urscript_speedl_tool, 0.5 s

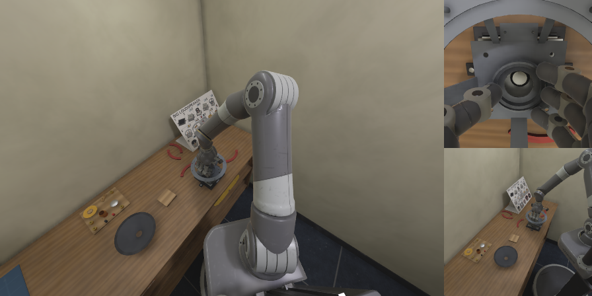R -79 767 510, 0 100 0, -65 0 -76, 45, tips 0 -31 176, 30 29 179, 0 38 178, -30 28 178. Base. Camera 864, 0 75 66, 100 0 0

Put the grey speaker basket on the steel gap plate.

speedl(in_tool([-0.002, 0.002, 0.022, -0.01, 0.01, 0.00]), a=5)
rq_move(204)
set_thumb([0.000, 0.000, 0.000])
set_index([0.000, 0.000, 0.000])
set_middle([0.000, 0.000, 0.000])
set_ring([0.000, 0.000, 0.000])
set_base([0.000, 0.000, 0.000])
